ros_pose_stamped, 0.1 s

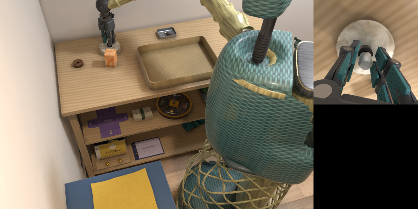R 836 -473 72, 0 0 -100, -92 39 0, 31. Base. Camera 168 898 1201, 18 -64 -75, -96 -26 0
pose: {position: {x: 0.8357, y: -0.4733, z: 0.0716}, orientation: {x: -0.553, y: 0.833, z: 0.002, w: 0.000}}
gripper: {position: 0.0309}
base: {forward: 0.0000, left: 0.0000, turn_left: 0.000}

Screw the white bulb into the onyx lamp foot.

pose: {position: {x: 0.8362, y: -0.4737, z: 0.0713}, orientation: {x: -0.563, y: 0.826, z: 0.003, w: 0.000}}
base: {forward: 0.0001, left: 0.0000, turn_left: 0.000}
